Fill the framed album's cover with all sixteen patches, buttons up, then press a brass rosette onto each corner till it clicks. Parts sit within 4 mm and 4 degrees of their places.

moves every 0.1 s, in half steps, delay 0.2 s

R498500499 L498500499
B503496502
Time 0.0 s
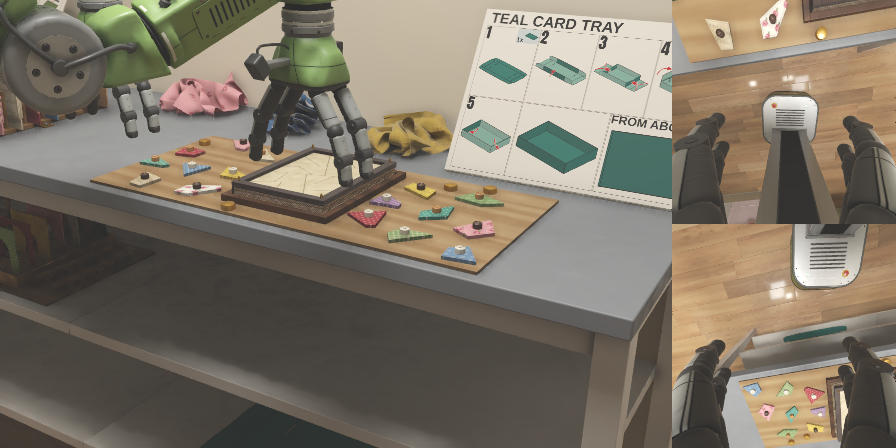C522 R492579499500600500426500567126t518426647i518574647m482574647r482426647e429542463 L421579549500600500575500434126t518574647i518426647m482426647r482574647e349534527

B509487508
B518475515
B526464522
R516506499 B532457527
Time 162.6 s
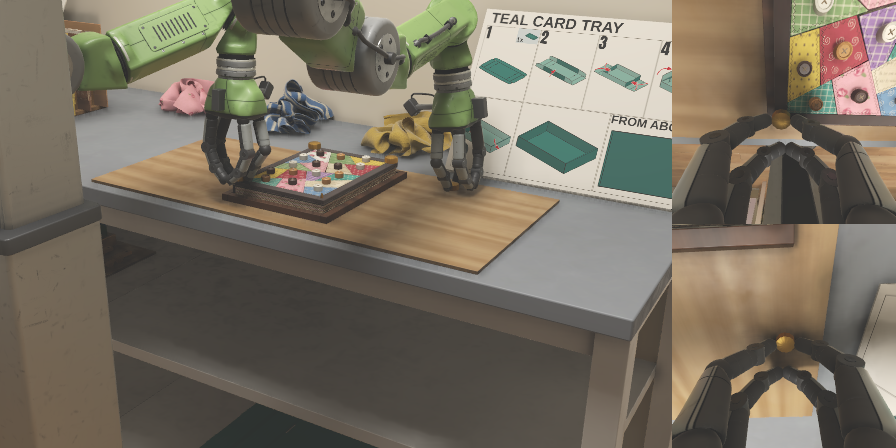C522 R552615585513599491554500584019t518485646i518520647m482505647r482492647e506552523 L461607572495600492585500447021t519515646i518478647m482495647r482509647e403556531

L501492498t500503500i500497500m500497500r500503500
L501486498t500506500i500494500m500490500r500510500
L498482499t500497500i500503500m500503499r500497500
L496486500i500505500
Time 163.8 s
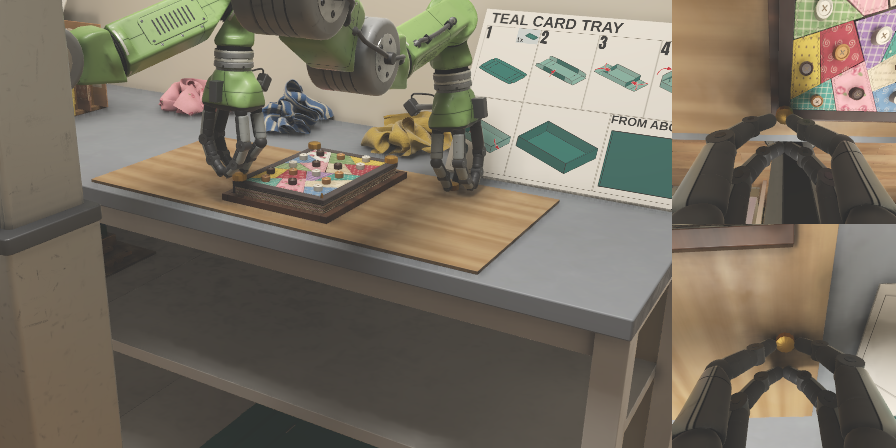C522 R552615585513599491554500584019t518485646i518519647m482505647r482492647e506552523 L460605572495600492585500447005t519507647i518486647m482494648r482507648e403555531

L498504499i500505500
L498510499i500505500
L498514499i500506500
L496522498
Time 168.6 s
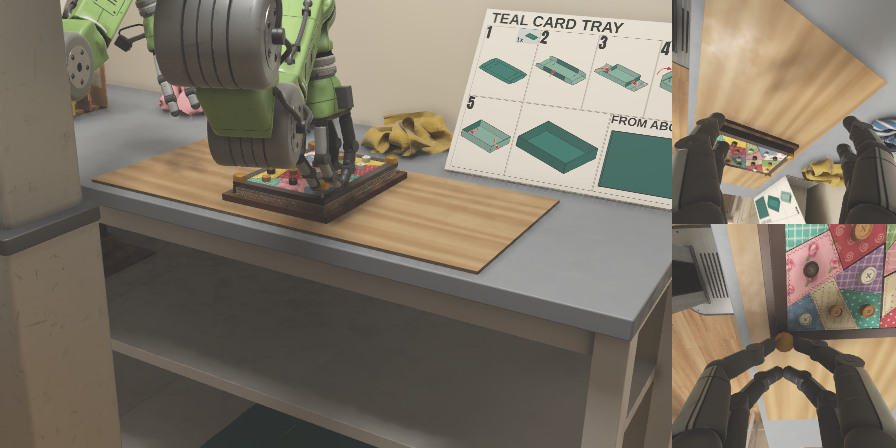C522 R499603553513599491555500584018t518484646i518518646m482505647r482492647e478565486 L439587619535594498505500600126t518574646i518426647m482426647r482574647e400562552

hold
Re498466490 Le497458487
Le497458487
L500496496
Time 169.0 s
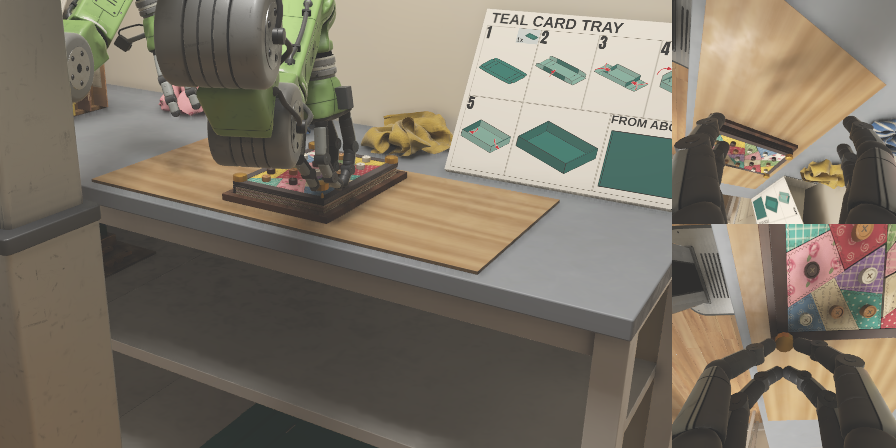C522 R499603553513599491555501584018t518484646i518518646m482505647r482492647e478562485 L439587619534594499505500600126t518574646i518426647m482426647r482574647e400562552

hold
L501498498
hold
hold
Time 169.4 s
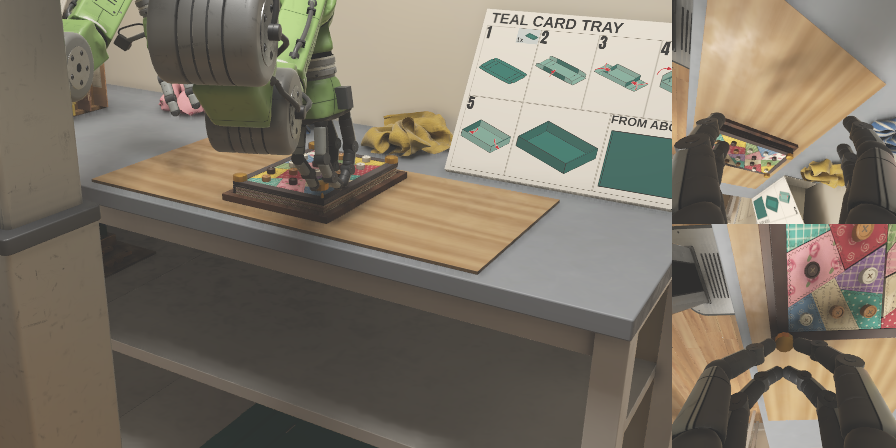C522 R499603553513599491555500584018t518484646i518518646m482505647r482492647e478561485 L439587619534594499505500600126t518574646i518426647m482426647r482574647e400562552

R501502498
R502504496
R504504497
R502504496
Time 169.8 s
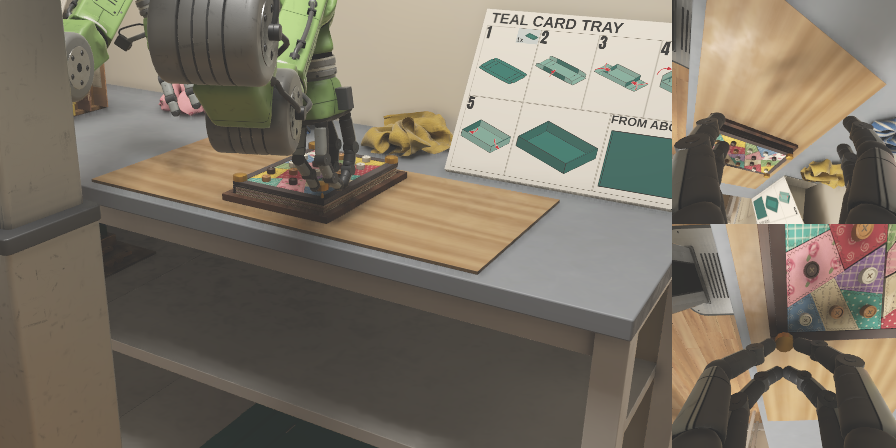C522 R499604553513599491555500584018t518484646i518518646m482505647r482492647e478561485 L439587619534594499505500600126t518574646i518426647m482426647r482574647e400562552

R501502498
hold
hold
hold
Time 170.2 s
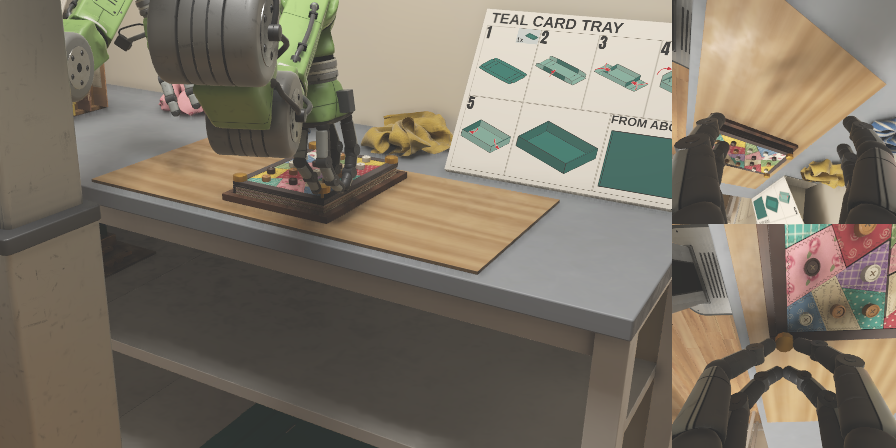C522 R499605553513599491555500584018t518484646i518518646m482505647r482492647e478562485 L439587619534594499505500600126t518574646i518426647m482426647r482574647e400562552

hold
R499500497
R497502496
R499504497
R499506497
R501506498
R501506498
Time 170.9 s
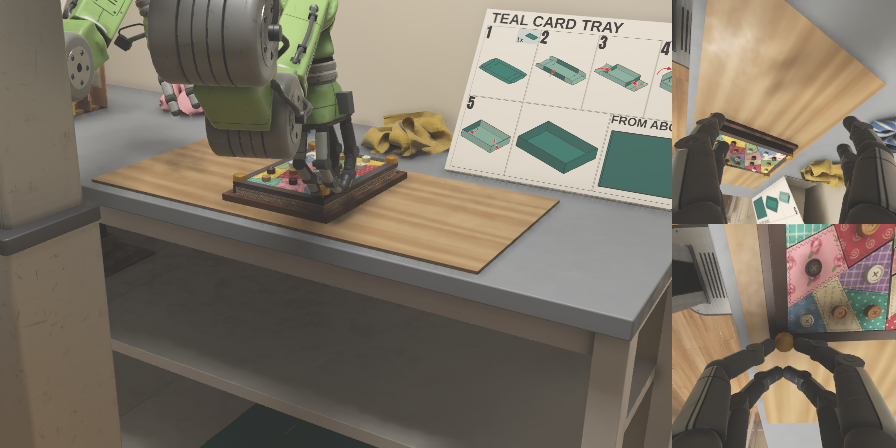C522 R499606553513599491555500584018t518484646i518518646m482505647r482492647e478562484 L439587619534594499505500600126t518574646i518426647m482426647r482574647e400562552

R501504498
R499504497
hold
hold
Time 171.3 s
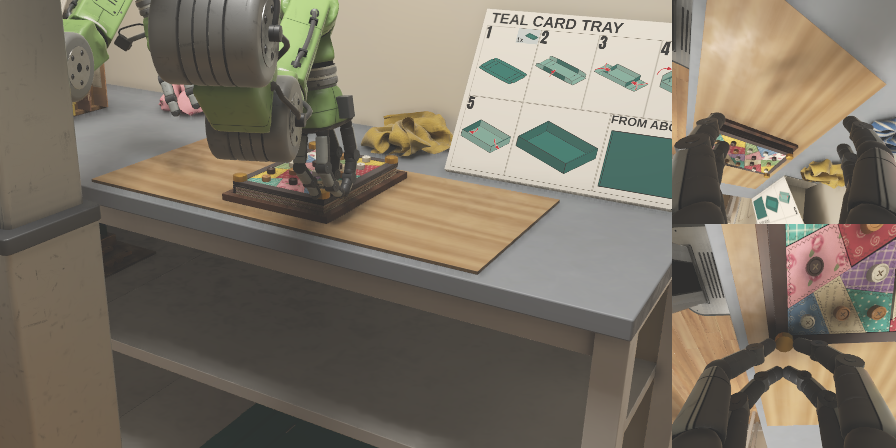C522 R499607553513599491555500584018t518484646i518518646m482505647r482492647e478563484 L439587619534594499505500600126t518574646i518426647m482426647r482574647e400562552

hold
R501502498t500501500i500498500m500498499r500502499
Rt500499500i500499500m500499500r500501500
Ri500501500m500501500r500499500
Rt500499500i500502500m500502500r500498500
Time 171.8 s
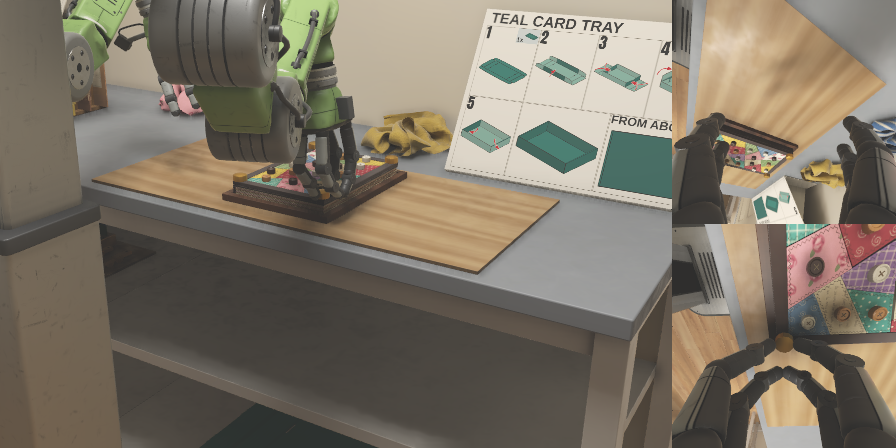C522 R499607553513599491555500584019t518483647i518518647m482505647r482491647e478563484 L439587619534594499505500600126t518574646i518426647m482426647r482574647e400562552

R499496497t500498500i500503500m500503500r500497500
R499492497t500497500i500504500m500503500r500497500
R499486497t500494500i500505500m500510500r500490500
R501484498t500503500i500497500m500497500r500504500
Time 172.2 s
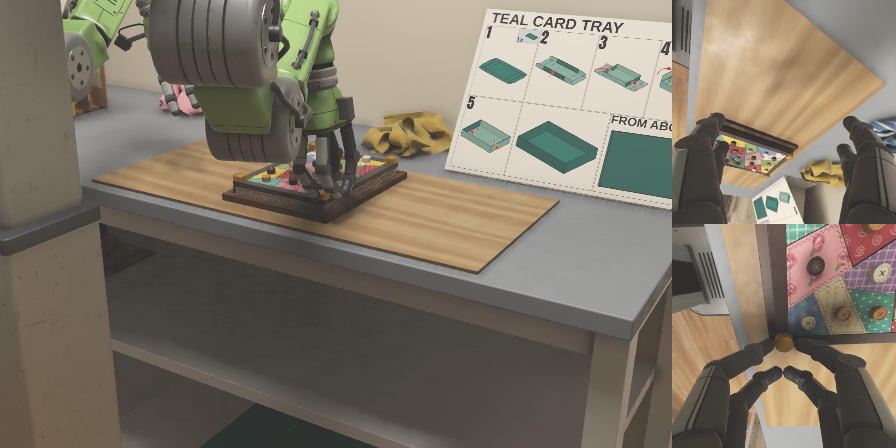C522 R499606553513599491555500584024t518481647i518521647m482508647r482489647e478563484 L439587619534594499505500600126t518574646i518426647m482426647r482574647e400562552

R500486500t500505500m500495500
R500492500m500494500r500506500
Rt500505500i500495500m500496499r500506499
Rt500505500i500495500r500505500
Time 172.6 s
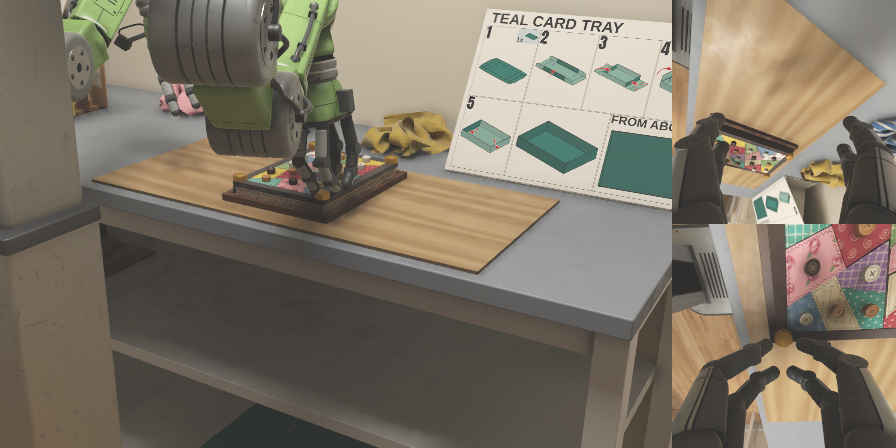C522 R499604553513599491555500584020t518483647i518519647m482507647r482490647e478561485 L439587619534594499505500600126t518574646i518426647m482426647r482574647e400562552

R499502497t500505500i500495500
Rt500505500i500495500
R501502498t500505500i500495500r500503499
Rt500505500i500495500
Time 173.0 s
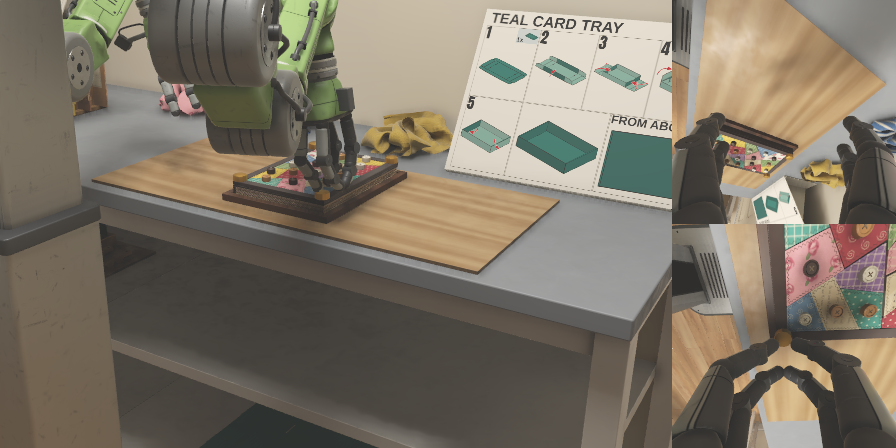C522 R499604553513599491555500584008t518489647i518514647m482506647r482493648e478562485 L439587619534594499505500600126t518574646i518426647m482426647r482574647e400562552

R499502497t500505500i500495500
R499504497i500495500
R499508497i500495500
R501514498t500507497i500491496m500489496r500511495
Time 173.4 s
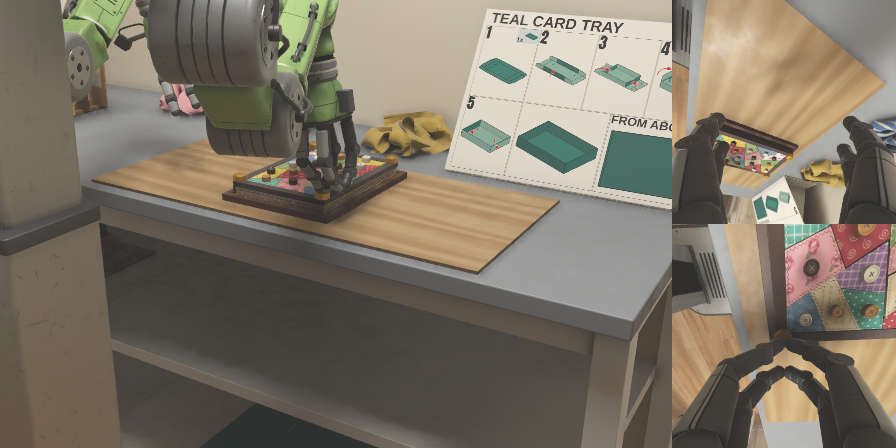C522 R499605553513599491555500584000t518494647i518509647m482507647r482493648e478562485 L439587619534594499505500600126t518574646i518426647m482426647r482574647e400562552

R501522498500500500500t500515492i500479489m500478488r500523487
R499530497t500523487i500469481m500468480r500533479
R502536496t501523487i500470481m500468479r500533478
R504540497i500472482
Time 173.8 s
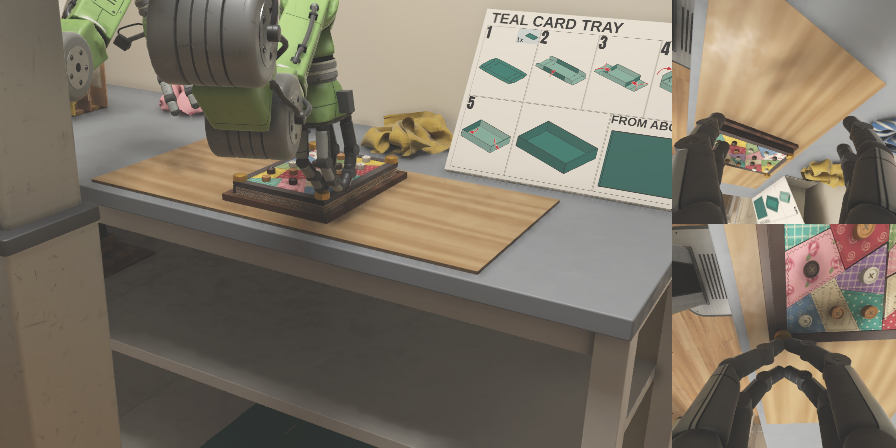C522 R499605553512599493555499584000t517495646i518506645m482505647r482495647e478563485 L439587618534594499505500600126t518574646i518426647m482426647r482574647e400562552

R504544500r500532479
R504546500
hold
hold
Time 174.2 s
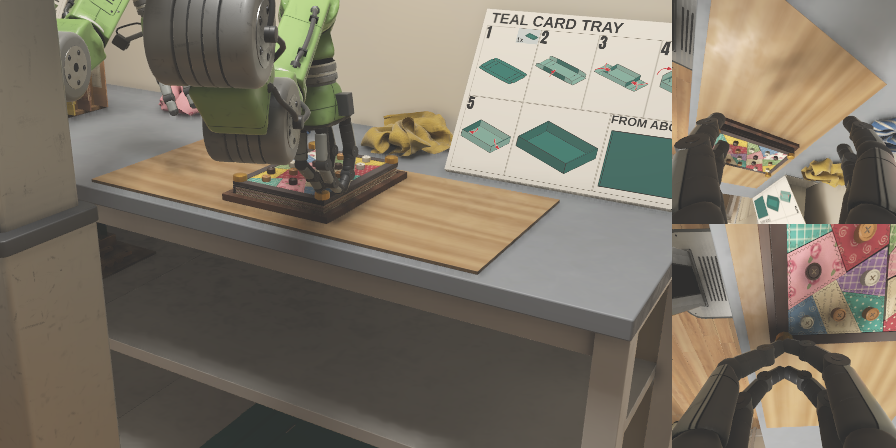C522 R498605553512599494554498584000t516495645i518505644m482505647r482495647e478563485 L438586617535594499505499600126t518574646i518426647m482426647r482574647e400562552

R505536498
R505526498
R504516497
R503506499t502521489i500473484
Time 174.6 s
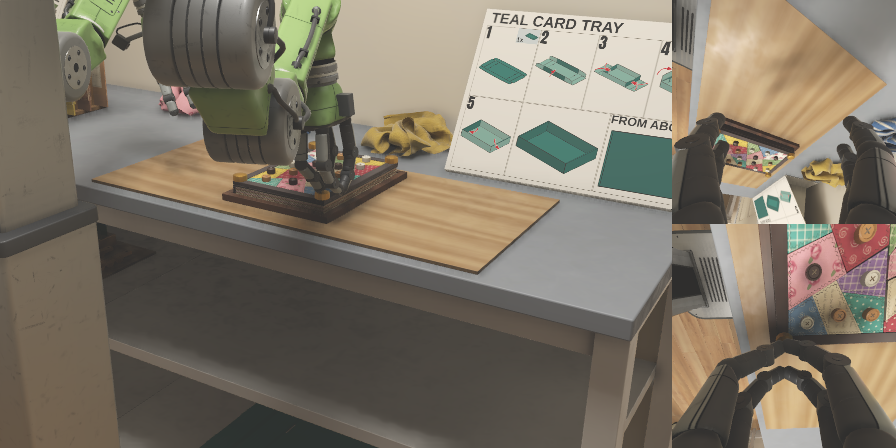C522 R498605553511599494554499584000t517495645i518505644m482505647r482495647e478563485 L439587618535594499505499600126t518574646i518426647m482426647r482574647e400562552

R503498499t501513493i500482490m500478487r500522486
R503492499t501499499i500499498m500498496r500502496
Rt501488501i500512502m500512500r500488500
R499494497t501487501i500513502m500513500r500487500
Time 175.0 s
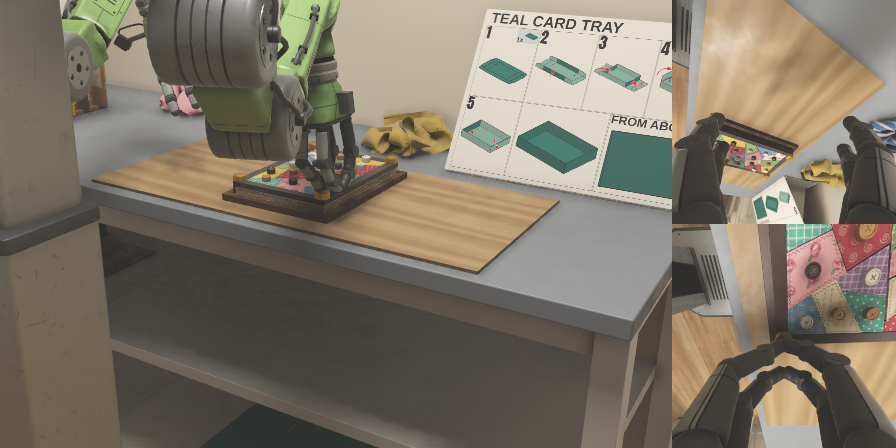C522 R499605553512599491555500584000t518494645i518506645m482505646r482494646e478562485 L439587619534594499505500600126t518574646i518426647m482426647r482574647e400562552

hold
Rm500506501
hold
hold
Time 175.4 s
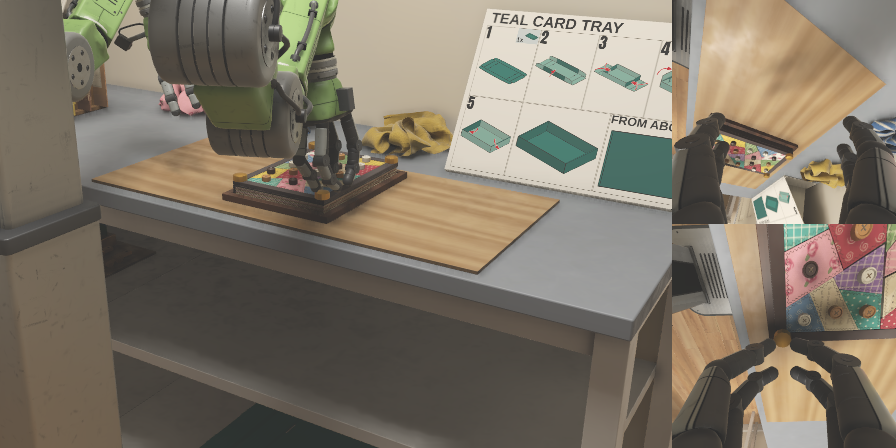C522 R499604553513599492555500584019t518482646i518517647m482517646r482483646e478562485 L439587619534594499505500600126t518574646i518426647m482426647r482574647e400562552

R501502498
hold
hold
hold
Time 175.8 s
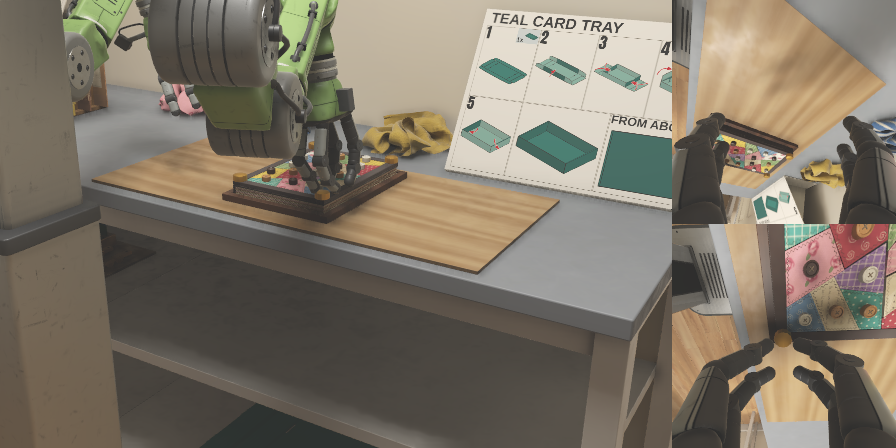C522 R499604553513599491555500584020t519482646i518518647m482518647r482482646e478562485 L439587619534594499505500600126t518574646i518426647m482426647r482574647e400562552

R504496497500496500500
R513492497499490497500t500497500i500503500m500503500r500497500
R535482497498476495500t500491500i500509500m500509500r500491500
R559470498496460494500t500498500i500503500m500503500r500497500
R589464498497450492500t500495500i500506500m500506500r500494500
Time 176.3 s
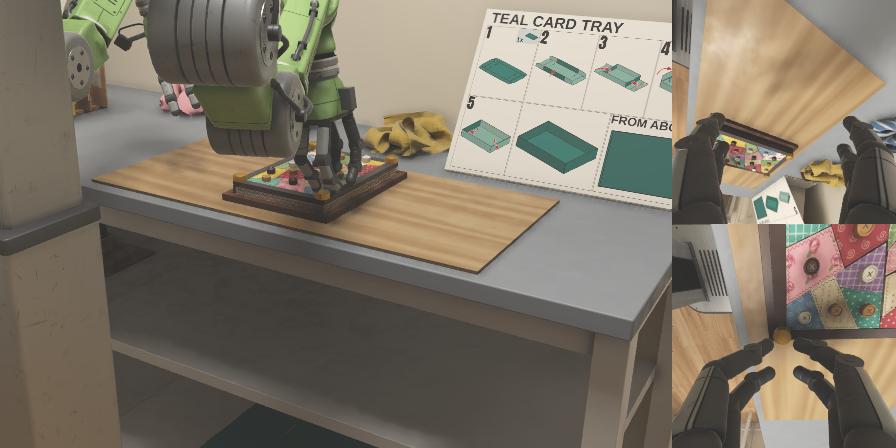C522 R501603553515599492550500587023t519480646i518520647m482520647r482480646e478561485 L439587619534594499505500600126t518574646i518426647m482426647r482574647e400562552

R612462496498442490500i500503500m500503500r500497500
R622462494499440488500t500491500i500509500m500508500r500492500
R622462494500440487500t500498500i500502500m500502500r500498500e521488499
R610464495503438486500t500494500i500506500m500506500r500494500e520490496
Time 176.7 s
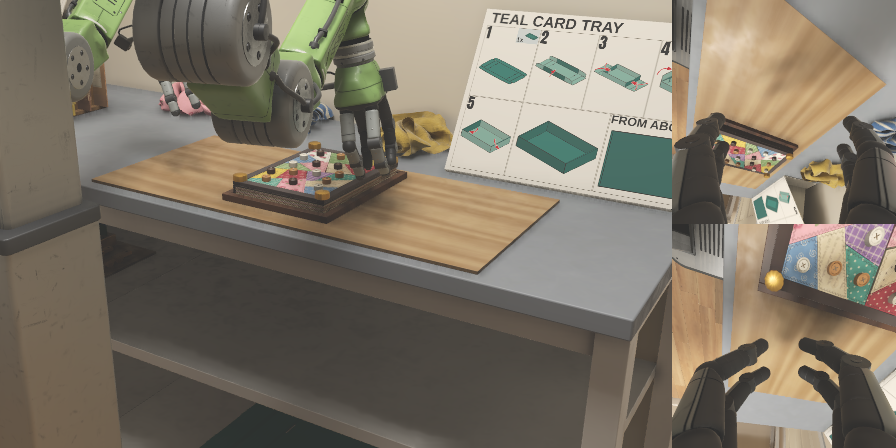C522 R525594552524597498508500600039t519472647i518527647m482527647r482473646e482558485 L439587619534594499505500600126t518574646i518426647m482426647r482574647e400562552

R594468496503440486500t500498500i500502500m500503500r500497500
R570478495504450488500t500492500i500508500m500508500r500492500
R547486497503460490500t500498500i500502500m500503500r500498500
R526494497503474495500t500494500i500507500m500507500r500493500
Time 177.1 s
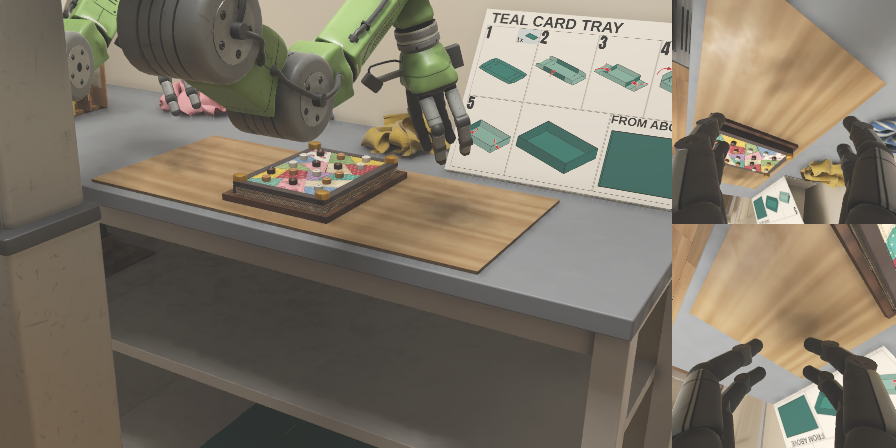C522 R545588551530595511466500594049t519467647i518532647m482532647r482467646e486556484 L439587619534594499505500600126t518574646i518426647m482426647r482574647e400561552

R510498498501488498500t500490500i500510500m500510500r500490500
Rt500485500i500516500m500515500r500485500
R500500500501500498500t500483500i500518500m500518500r500482500
Rt500483500i500519500m500519500r500481500
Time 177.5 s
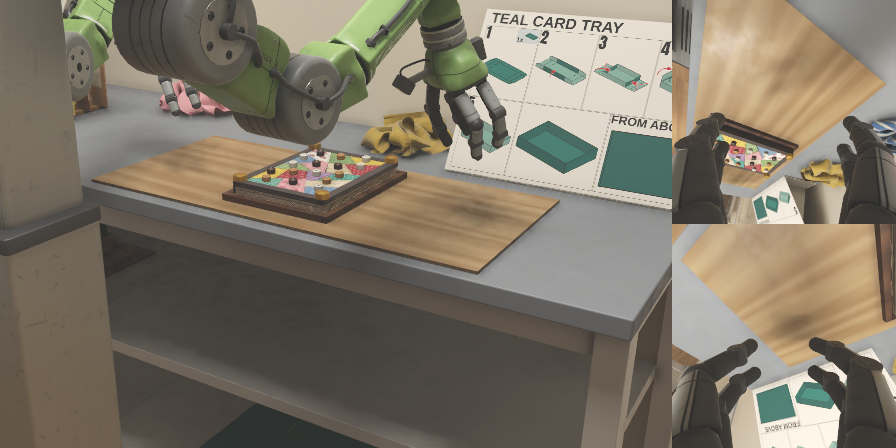C522 R549587551530594516454500589065t519459647i518540647m482540647r482460647e487556484 L439587619534594499505500600126t518574646i518426647m482426647r482574647e400561552

Rt500483500i500518499m500519499r500481500
Rt500481499i500518499m500518499r500482499
R499498497t500485499i500514499m500514499r500486499
Rt500493500r500492500
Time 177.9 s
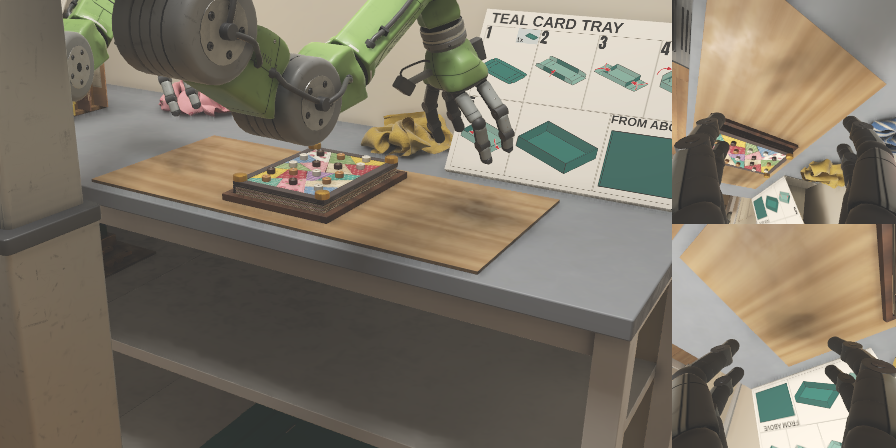C522 R549588551531594516454500589116t519433647i518566647m482566647r482434647e487557484 L439587619534594499505500600126t518574646i518426647m482426647r482574647e400561552

Ri500503500
R498498499
R496498498
hold
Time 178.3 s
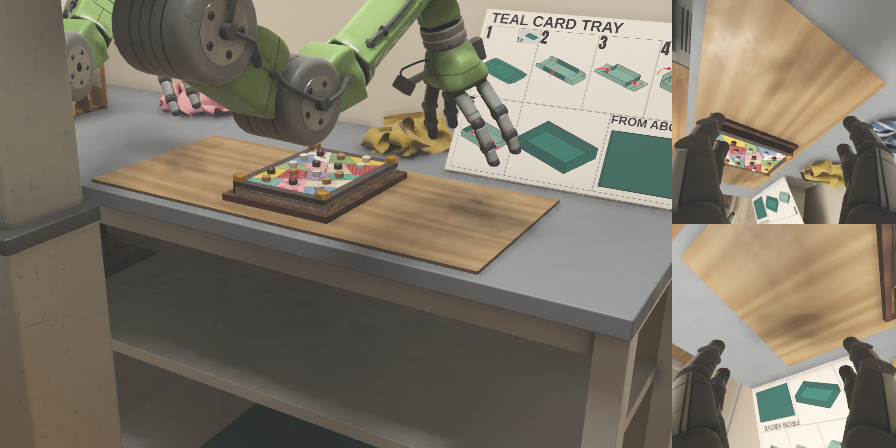C522 R549587551531594516454500589126t519426647i518574646m482574646r482425647e487557484 L439587619534594499505500600126t518574646i518426647m482426647r482574647e400561552

R499498497
hold
hold
hold
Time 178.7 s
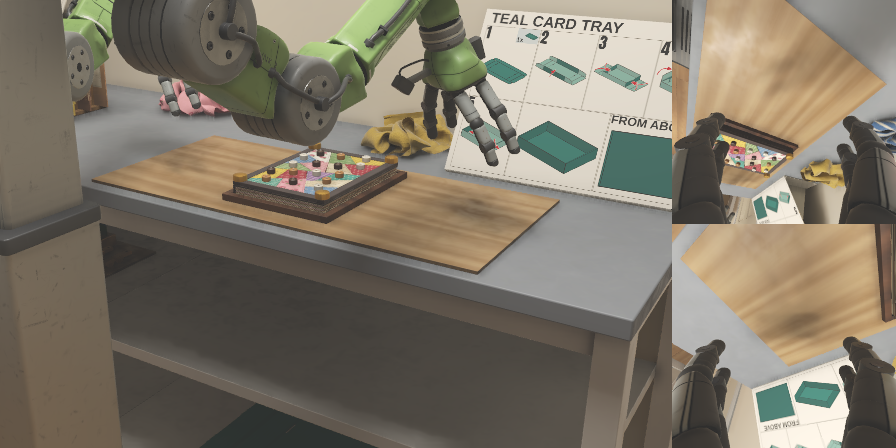C522 R549587551531594516454500589126t519426647i518574646m482574646r482426647e486557484 L439587619534594499505500600126t518574646i518426647m482426647r482574647e400561552

hold
hold
hold
hold
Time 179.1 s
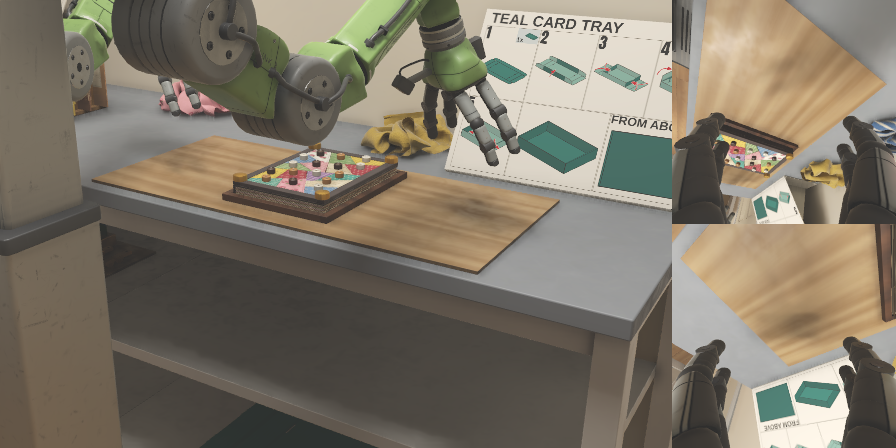C522 R549587551531594516454500589126t519426647i518574646m482574646r482426647e486557484 L439587619534594499505500600126t518574646i518426647m482426647r482574647e400561552

done
